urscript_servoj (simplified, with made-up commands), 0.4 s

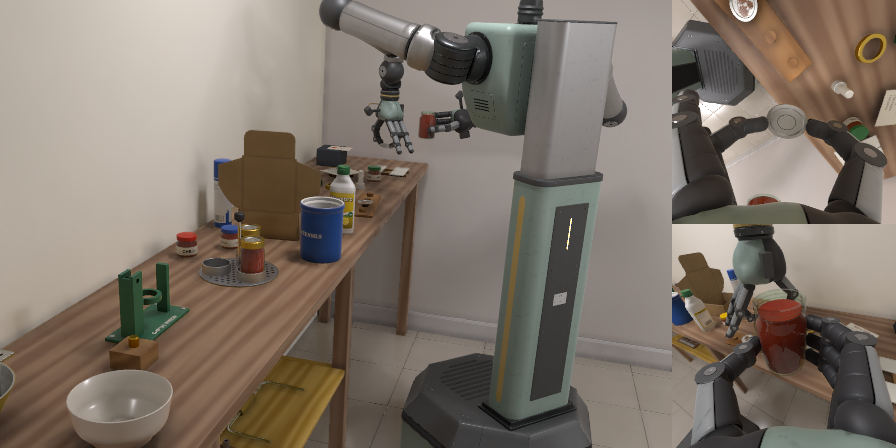R joints 27 58 -52 127 -19 4 143, 453 -5 223, 30 93 -20, 95 -31 0, 47, tips 0 -34 145, 23 30 146, 0 31 147, -23 31 146. L joints 111 32 -116 116 -70 10 -4, 464 145 168, 0 0 -100, 100 7 0, 39, tips 0 33 129, 23 -94 136, 0 -24 131, -23 -94 136. Torso joints 691. Base. Camera -1391 1380 590, 83 -48 -29, -49 -87 4
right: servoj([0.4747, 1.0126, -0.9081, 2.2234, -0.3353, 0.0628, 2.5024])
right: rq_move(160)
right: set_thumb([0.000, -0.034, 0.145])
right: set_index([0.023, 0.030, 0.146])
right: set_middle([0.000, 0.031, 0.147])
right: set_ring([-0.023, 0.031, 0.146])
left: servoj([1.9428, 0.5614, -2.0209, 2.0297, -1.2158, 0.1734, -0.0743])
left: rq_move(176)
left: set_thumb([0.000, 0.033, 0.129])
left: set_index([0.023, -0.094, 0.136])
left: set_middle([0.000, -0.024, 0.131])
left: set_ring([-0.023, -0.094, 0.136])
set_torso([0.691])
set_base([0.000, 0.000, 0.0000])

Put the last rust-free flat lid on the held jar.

right: servoj([0.4770, 1.0140, -0.9064, 2.2266, -0.3364, 0.0612, 2.5064])
right: rq_move(190)
right: set_thumb([0.000, -0.001, 0.133])
right: set_index([0.023, 0.013, 0.142])
right: set_middle([0.000, 0.012, 0.142])
right: set_ring([-0.023, 0.012, 0.142])
left: servoj([2.1485, 0.4320, -1.9566, 2.0083, -1.2338, 0.4160, -0.1364])
left: rq_move(206)
left: set_thumb([0.000, 0.030, 0.129])
left: set_middle([0.000, -0.020, 0.129])
left: set_ring([-0.023, -0.097, 0.134])
set_torso([0.690])
